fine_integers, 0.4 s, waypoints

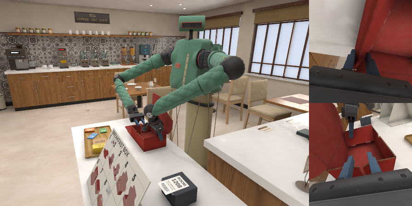R 609 38 933, 25 94 -24, 97 -25 0, 36. L 624 258 921, -35 2 -94, -23 -97 7, 27. Base. Camera 1376 1090 1499, -62 -73 -29, -76 65 0
60929,3754,93289,-15942,-12281,-12502,3587,62364,25846,92087,30419,-3756,-5530,2705,0,0,0

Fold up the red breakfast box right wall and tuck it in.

60724,3612,93303,-16164,-12227,-12223,3674,62434,26580,88376,31074,-4051,-5508,1679,-16,-15,-11
